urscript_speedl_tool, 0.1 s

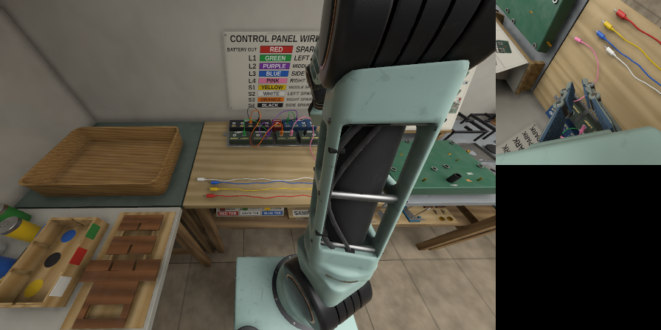R 314 419 502, 44 88 16, -47 38 -80, 21. Base. Camera 565, 0 76 65, 100 0 0

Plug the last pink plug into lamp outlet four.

speedl(in_tool([0.093, 0.034, 0.062, 0.12, 0.37, -0.60]), a=5)
rq_move(216)
set_base([0.000, 0.000, 0.00])
